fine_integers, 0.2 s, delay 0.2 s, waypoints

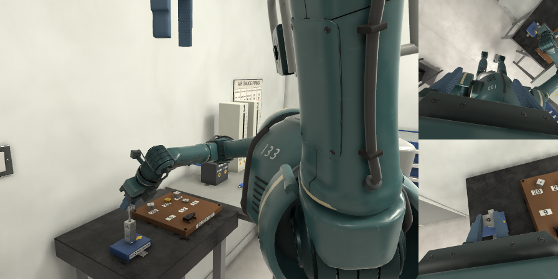R 510 -234 1003, 57 -26 -78, -41 -91 1, 23. L 264 116 1442, 0 0 -100, 0 -100 0, 110. Base. Camera 153 531 1389, 14 -96 -22, -99 -15 1
51033,-23371,100280,27690,-5880,9794,2339,26434,11614,144158,31393,23,21,11000,0,0,0

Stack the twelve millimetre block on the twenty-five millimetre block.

51023,-23410,96923,27771,-5811,9748,0,26407,11619,144139,31393,22,22,11000,-37,20,-10
